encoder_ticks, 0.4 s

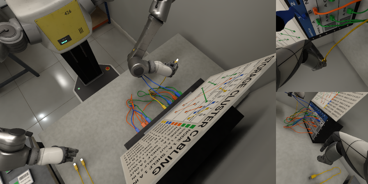R joints 70 89 -82 111 121 -23 -30, 621 -348 193, 13 21 -97, 66 71 25, 8, tips 16 34 134, 17 68 135, 7 47 80, -11 43 71. L joints 104 48 -126 120 52 -110 78, 617 335 259, -13 94 -32, -99 -14 -1, 0, tips 17 -40 135, 17 -61 137, 7 -48 67, -11 -46 60. Torso joints 694. Base. Camera 828 -102 941, -29 24 -93, 65 76 -1
2843,3061,1120,3315,3425,1784,1707,8,16,34,134,17,68,135,7,47,80,-11,43,71,3231,2591,618,3412,2636,793,2934,0,17,-40,135,17,-61,137,7,-48,67,-11,-46,60,694,0,0,2048

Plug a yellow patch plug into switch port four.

2843,3061,1120,3315,3425,1784,1707,8,16,34,134,17,69,136,7,48,80,-11,44,70,3227,2591,622,3416,2640,768,2965,0,19,-58,129,21,-39,129,7,-49,67,-11,-47,59,694,0,0,2048
